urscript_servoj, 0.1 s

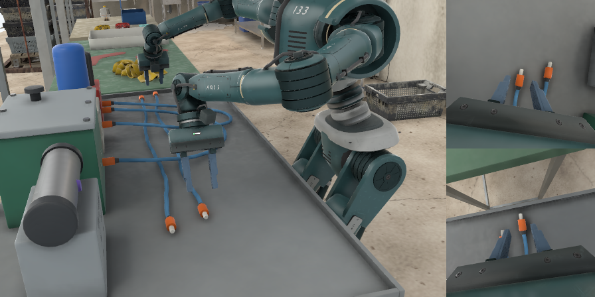R joints 104 76 -123 77 -109 73 -84, 429 -641 70, 0 -44 -90, -100 -3 1, 42. L joints 85 48 -99 109 70 -102 151, 427 285 68, 1 44 -90, 100 -3 -1, 42. Torso joints 379. Base. Camera 579 1173 518, -20 -90 -38, -97 24 -4
servoj([1.8216, 1.3223, -2.1524, 1.3444, -1.9048, 1.2777, -1.4715]) # right
rq_move(158) # right
servoj([1.4834, 0.8357, -1.7219, 1.9103, 1.2264, -1.7877, 2.6297]) # left
rq_move(157) # left
set_torso([0.379])
set_base([0.000, 0.000, 0.0000])

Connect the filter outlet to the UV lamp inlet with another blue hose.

servoj([1.7539, 1.2919, -2.1610, 1.2858, -1.8821, 1.2182, -1.4405]) # right
servoj([1.4375, 0.8265, -1.7375, 1.8804, 1.1863, -1.7486, 2.6367]) # left
